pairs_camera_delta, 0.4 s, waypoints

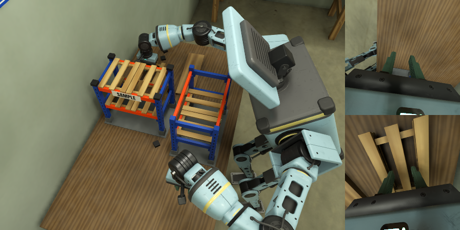R -137 -269 1598, 5 56 82, -94 -24 22, 44. L 42 271 988, 4 58 82, -95 -23 21, 35. Base. Camera 1198, -4 -57 -82

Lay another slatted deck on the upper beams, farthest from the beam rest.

R: position x=+0 y=+10 z=+14 rotation rx=-0.6 ry=-0.1 rz=+0.2 | L: position x=+0 y=+1 z=+1 rotation rx=+0.0 ry=+0.1 rz=+0.0 | base forward=+0 left=+0 turn_left=+0.0
